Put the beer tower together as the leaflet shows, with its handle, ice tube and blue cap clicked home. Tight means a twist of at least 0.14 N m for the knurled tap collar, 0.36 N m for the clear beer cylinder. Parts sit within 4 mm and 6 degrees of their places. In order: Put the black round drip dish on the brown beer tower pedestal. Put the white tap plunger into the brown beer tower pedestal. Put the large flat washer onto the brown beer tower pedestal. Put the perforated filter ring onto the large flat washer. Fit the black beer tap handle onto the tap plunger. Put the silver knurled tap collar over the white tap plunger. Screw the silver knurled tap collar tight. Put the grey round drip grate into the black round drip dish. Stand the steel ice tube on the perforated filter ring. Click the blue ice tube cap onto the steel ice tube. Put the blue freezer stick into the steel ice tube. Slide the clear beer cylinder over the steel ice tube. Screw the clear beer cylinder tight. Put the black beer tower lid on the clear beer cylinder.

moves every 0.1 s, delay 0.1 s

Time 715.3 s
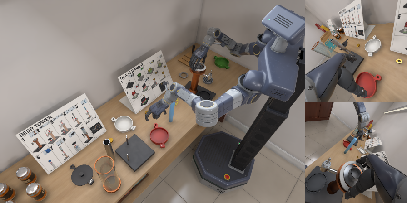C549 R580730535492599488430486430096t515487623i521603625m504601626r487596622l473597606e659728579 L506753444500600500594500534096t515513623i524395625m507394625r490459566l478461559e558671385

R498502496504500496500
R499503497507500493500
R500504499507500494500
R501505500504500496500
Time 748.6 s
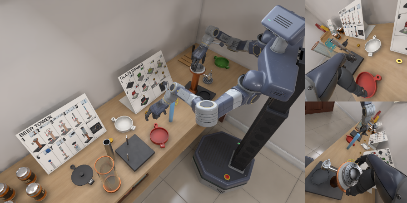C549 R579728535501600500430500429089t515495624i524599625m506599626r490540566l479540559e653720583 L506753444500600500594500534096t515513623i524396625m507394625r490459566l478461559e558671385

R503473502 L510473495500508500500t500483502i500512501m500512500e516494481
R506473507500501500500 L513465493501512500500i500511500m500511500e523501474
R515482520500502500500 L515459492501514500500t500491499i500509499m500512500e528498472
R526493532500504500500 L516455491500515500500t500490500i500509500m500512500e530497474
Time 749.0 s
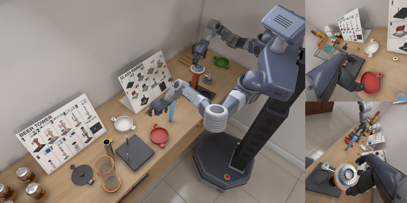C549 R581717537501600500429500430089t515495624i524599625m506599626r490540566l479540559e650714586 L510739441500600500598500520073t515496625i524409626m507406625r490459566l478461559e566668377

R536501536500506501500 L517454492500516500500t500488500i500511500m500512500e531498476
R541507535500508501500 L517454492500516500500t500495500i500510500m500511500e528503480
R536517533500507500500 L517454492500516500500t500498500i500504500m500505500e525506483
R527528532501505499500 L515456491500516500500t500498500i500504500m500504500
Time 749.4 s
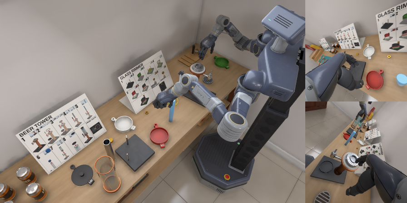C549 R596719553499600499422499437089t515495624i524599625m506599626r490540566l479540559e667718586 L517719438499600500600501496049t515485625i524421626m507421626r490459566l478461559e579667367

R520538528501504499500 L513462492500514499500t500499500i500502500
R517544523500505500500e531529473 L511468494500511499500t500492499i500506499m500505499r500500498l501500499
R520546513500507500500e532532466 L508476496500508500500t500498500i500502500m500502500r500501500l501500500e505504497
R526544504501509500500e530534457 L506484497500505500500i500499500m499500500e498512498
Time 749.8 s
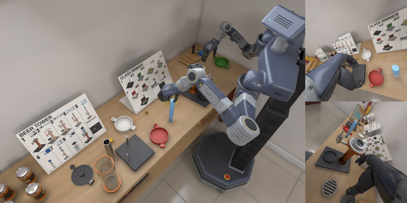C549 R605737564500600499417499444089t515495624i524599625m506599626r490540566l479540559e682731577 L522703434500600500597501477041t515482624i524425625m507425625r490459565l479461559e588667362

R531535497501509500500 L504493498i500498500m500498500r500500501l500500501e496509500
R531525494501509500500 L501498498e497503501
R524516495501507500500
R517509498500504500500
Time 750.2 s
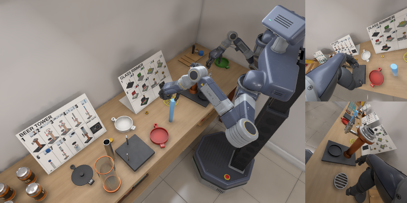C549 R617751563499600500410499456089t515495624i524599625m506599626r490540566l479540559e695745556 L523700434500600500597500474043t515482625i524424625m506424625r490460566l479461559e588671361

R509504500
L501499501
R501500500500500499500
hold
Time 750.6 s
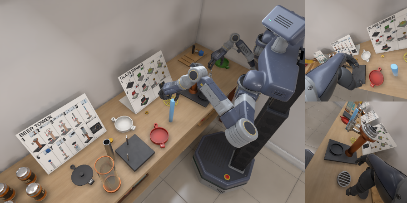C549 R620753563499600500410500457089t515495624i524599625m506599626r490540566l479540559e696748549 L523700434500600500597500474044t515482625i524424625m507423625r490460566l479461559e588671361

hold
hold
hold
Le497506500
Le492515501
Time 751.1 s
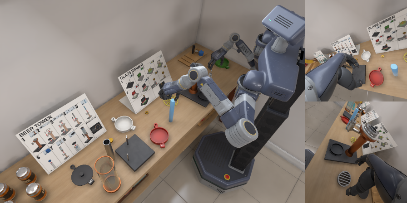C549 R620753563500600500409500457089t515495624i524599625m506599626r490540566l479540559e696748549 L523700434500600500597500474044t515482625i524424625m507423625r490460566l479461559e588671361

Le488522503
R501500500
hold
hold
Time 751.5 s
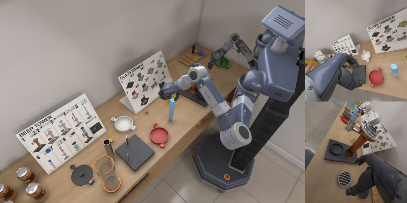C549 R620753563500600500409500458089t515495624i524599625m506599626r490540566l479540559e696748549 L523700434500600501597500474044t515482625i524424625m507423625r490460566l479461559e584677362

hold
B500500499
B500500495
B501501488
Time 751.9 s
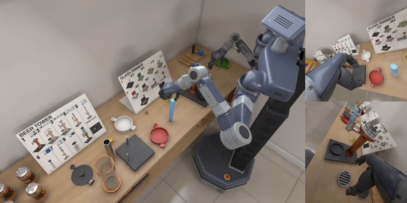C549 R621753563500600500409500458089t515495624i524599625m506599626r490540566l479540559e696748549 L523700434500600500596500474044t515482625i524424625m507423625r490460566l479461559e584677362

B502501479
B502501471
B503502464
B503503458
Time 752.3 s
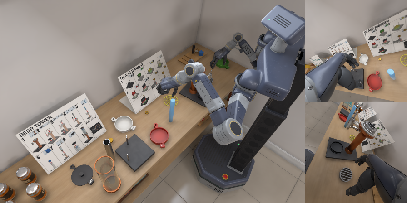C549 R627753566500600500407500464089t515495624i524599625m506599626r490540566l479540559e701748547 L520701444500600500594500467044t515482625i524424625m507423625r490460566l479461559e578677367

B504503451
B504503444
B505503439
B505503434
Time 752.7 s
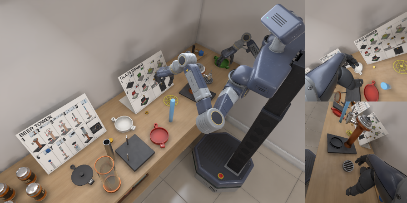C549 R641753569500600500402500480089t515495624i524599625m506599626r490540566l479540559e710748540 L517700466500600500588500452044t515482625i524424625m507423625r490460566l479461559e562677380

B506503429
B506504425
B506504423
B506504421
